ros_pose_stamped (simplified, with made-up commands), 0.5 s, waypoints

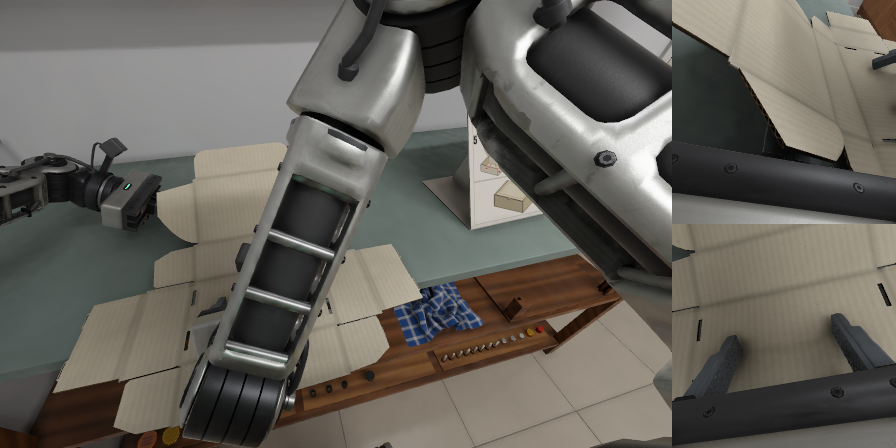R 361 47 18, 79 5 -61, 6 -100 0, 90. L 553 156 50, -10 -89 -44, -99 11 0, 0. Base. Camera 120 -19 363, 73 -17 -67, -23 -97 0
right_pose: {position: {x: 0.3606, y: 0.0473, z: 0.0178}, orientation: {x: -0.897, y: -0.026, z: -0.441, w: 0.013}}
right_gripper: {position: 0.0901}
left_pose: {position: {x: 0.5527, y: 0.1558, z: 0.0498}, orientation: {x: 0.565, y: -0.631, z: 0.355, w: 0.396}}
left_gripper: {position: 0.0000}
base: {forward: 0.0000, left: 0.0000, turn_left: 0.000}

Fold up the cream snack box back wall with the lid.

right_pose: {position: {x: 0.3585, y: 0.0450, z: 0.0061}, orientation: {x: -0.907, y: -0.027, z: -0.421, w: 0.013}}
left_pose: {position: {x: 0.4800, y: 0.1526, z: 0.0598}, orientation: {x: 0.465, y: -0.688, z: 0.311, w: 0.463}}
base: {forward: -0.0001, left: -0.0003, turn_left: 0.000}
